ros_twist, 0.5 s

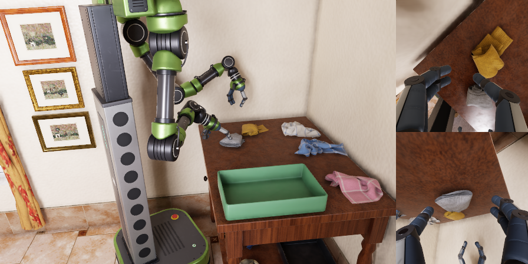R 365 -72 856, 52 30 -80, -54 84 -4, 107, tips 0 -63 146, 12 62 147, -12 61 147. L 596 105 929, 2 9 -100, 39 -92 -8, 40, tips 0 29 146, 12 -28 147, -12 -28 146. Base. Camera -327 -1252 1542, 39 81 -43, 89 -46 -5

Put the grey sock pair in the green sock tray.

right_twist: {linear: {x: 0.073, y: 0.012, z: -0.003}, angular: {x: -0.25, y: 0.33, z: -0.03}}
right_gripper: {position: 0.108}
right_thumb: {thumb_x: 0.000, thumb_y: 0.000, thumb_z: 0.000}
right_index: {index_x: 0.000, index_y: 0.000, index_z: 0.000}
right_middle: {middle_x: 0.000, middle_y: 0.000, middle_z: 0.000}
left_twist: {linear: {x: 0.011, y: 0.018, z: 0.003}, angular: {x: 0.01, y: 0.00, z: -0.02}}
left_gripper: {position: 0.040}
left_thumb: {thumb_x: 0.000, thumb_y: 0.000, thumb_z: 0.000}
left_index: {index_x: 0.000, index_y: 0.000, index_z: 0.000}
left_middle: {middle_x: 0.000, middle_y: 0.000, middle_z: 0.000}
cmd_vel: {linear: {x: 0.000, y: 0.000}, angular: {z: 0.000}}
